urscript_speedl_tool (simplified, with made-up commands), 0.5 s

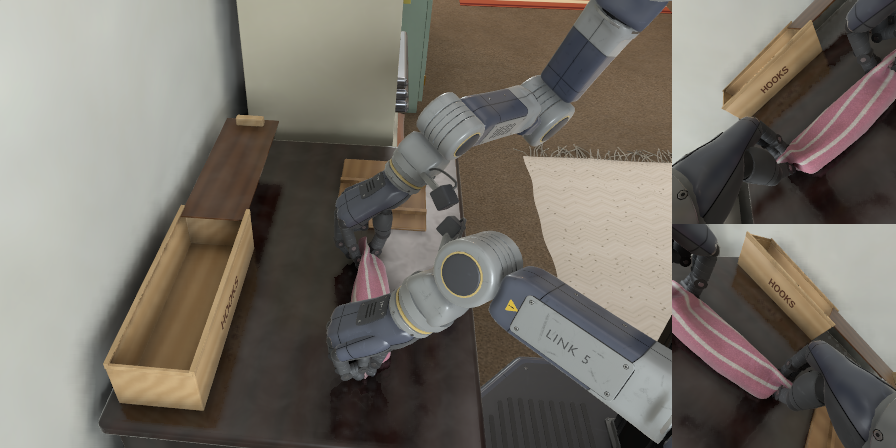R 40 610 649, 0 100 0, -99 0 -10, 1, tips 15 35 126, 25 51 126, 7 51 126, -10 40 61, -21 40 55. L 33 610 451, 1 100 0, 98 -1 -21, 0, tips 16 -37 126, 24 -52 126, 6 -49 126, -10 -40 60, -21 -39 54. Base. Camera 626, 0 64 76, 100 0 0

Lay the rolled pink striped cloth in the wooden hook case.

right: speedl(in_tool([-0.001, 0.002, -0.026, 0.00, 0.00, 0.00]), a=5)
right: rq_move(255)
right: set_thumb([0.000, 0.000, 0.000])
right: set_index([0.000, 0.000, 0.000])
right: set_middle([0.000, 0.000, 0.000])
right: set_ring([0.000, 0.003, -0.004])
right: set_little([-0.001, 0.001, -0.003])
left: speedl(in_tool([-0.001, -0.001, -0.026, 0.00, 0.00, 0.00]), a=5)
left: rq_move(255)
left: set_thumb([0.000, 0.000, 0.000])
left: set_index([0.000, 0.000, 0.000])
left: set_middle([0.000, 0.000, 0.000])
left: set_ring([-0.002, -0.003, -0.004])
left: set_little([-0.001, -0.003, -0.004])
set_base([0.000, 0.000, 0.000])
